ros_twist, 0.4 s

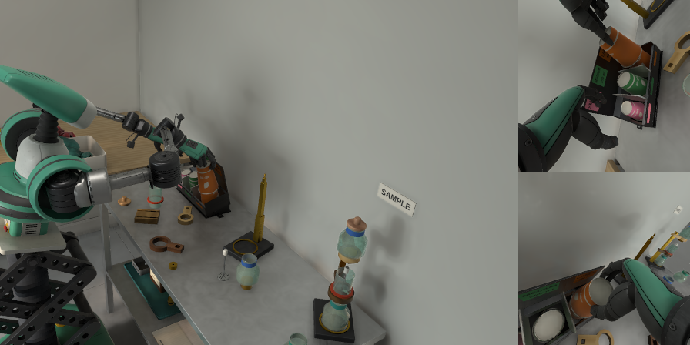R 641 -19 961, 35 8 -93, 61 -77 16, 55, tips 15 10 125, 24 79 125, 6 80 126, -10 40 63, -22 39 57. L 605 196 926, 50 17 -85, -65 72 -24, 70, tips 15 -4 125, 24 -89 125, 6 -89 126, -10 -40 66, -22 -39 60. Base. Camera -205 -1459 1795, 55 70 -45, 81 -57 10

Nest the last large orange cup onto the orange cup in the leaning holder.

right_twist: {linear: {x: 0.033, y: 0.000, z: -0.128}, angular: {x: 0.00, y: 0.01, z: 0.00}}
right_gripper: {position: 0.039}
right_thumb: {thumb_x: 0.000, thumb_y: 0.000, thumb_z: 0.000}
right_index: {index_x: 0.000, index_y: -0.002, index_z: 0.000}
right_middle: {middle_x: 0.000, middle_y: -0.002, middle_z: -0.002}
right_ring: {ring_x: 0.000, ring_y: 0.000, ring_z: 0.000}
right_little: {little_x: 0.000, little_y: 0.000, little_z: 0.000}
left_twist: {linear: {x: 0.000, y: 0.000, z: 0.000}, angular: {x: 0.00, y: 0.00, z: 0.00}}
left_gripper: {position: 0.070}
left_thumb: {thumb_x: 0.000, thumb_y: 0.000, thumb_z: 0.000}
left_index: {index_x: 0.000, index_y: 0.000, index_z: 0.000}
left_middle: {middle_x: 0.000, middle_y: 0.000, middle_z: 0.000}
left_ring: {ring_x: 0.000, ring_y: 0.000, ring_z: 0.000}
left_little: {little_x: 0.000, little_y: 0.000, little_z: 0.000}
cmd_vel: {linear: {x: 0.000, y: 0.000}, angular: {z: 0.000}}
